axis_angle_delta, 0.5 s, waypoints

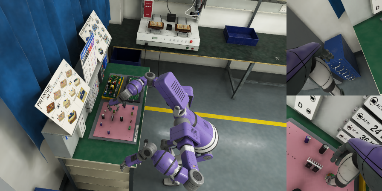R 621 -132 97, 0 0 -100, 100 -4 0, 37, tips 15 21 124, 23 73 125, 6 73 125, -10 40 66. L 420 380 197, 0 0 -100, -97 -26 0, 96, tips 15 12 123, 21 -106 124, 4 -106 125, -13 -107 122. Base. Camera 373 950 1480, 1 -68 -73, -100 -7 6

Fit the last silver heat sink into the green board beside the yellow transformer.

right position: 0.9 2.2 -1.8; rotation: 0.41 -0.90 0.14 0.3; gripper: 3.7; thumb: 0.0 -0.1 0.0; index: 0.0 0.0 0.0; middle: 0.0 0.0 0.0; ring: 0.0 0.0 0.0
left position: 0.0 0.0 0.0
base: 0.0 0.0 0.0
